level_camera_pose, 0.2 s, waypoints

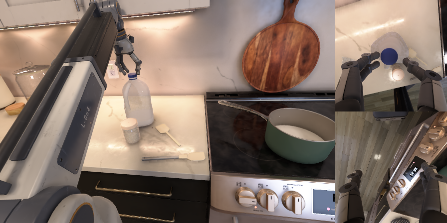R 430 322 134, 0 100 0, -34 0 94, 126, tips 0 -75 146, 12 74 147, -12 74 147. L -183 214 747, 9 98 19, 89 1 -45, 50, tips 0 35 145, 12 -33 147, -12 -33 146. Camera 483, -4 51 86, 100 8 0
R608580284500600500466500594126t500500500i500500500m500500500 L454553437509598519589501455050t500500500i500500500m500500500

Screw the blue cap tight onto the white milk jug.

L454554437509598519589501455052t500503500i500497500m500497500
